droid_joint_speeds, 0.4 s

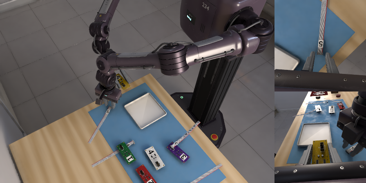R joints 59 54 -86 94 -40 33 -148, 442 -77 88, -11 86 -51, 99 13 0, 39. L joints 88 -8 -123 55 -60 17 14, 536 -40 29, 0 -1 -100, 58 -81 1, 27. Torso joints 741. Base. Camera 770 624 1069, -30 -52 -80, -87 49 0

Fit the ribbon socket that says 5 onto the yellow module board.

[0.00, 0.00, 0.00, 0.00, 0.00, 0.00, 0.00, 0.74, -0.02, -0.01, -0.01, -0.02, 0.01, -0.01, -0.01, 0.75, 0.000, 0.000, 0.000, 0.000]
